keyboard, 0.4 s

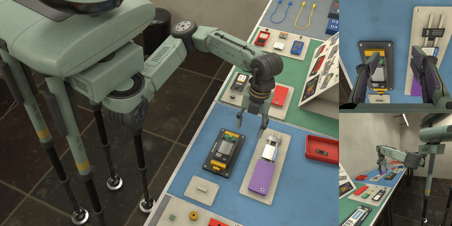R 262 821 725, -3 100 -4, 90 1 -43, 62. Base. Camera 897, -1 72 69, 100 1 0

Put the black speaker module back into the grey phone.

> d73 f9 s3 k3 j2
